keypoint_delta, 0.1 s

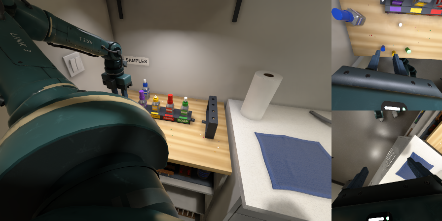R 378 179 4, 0 100 0, -50 0 87, 110. L -195 353 531, -1 100 1, 91 1 -41, 36. Base. Head 60 38. Camera 1418, 0 61 79, 100 0 0

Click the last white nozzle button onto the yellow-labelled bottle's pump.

R500500500 L506506504496500506504500494 B500500500
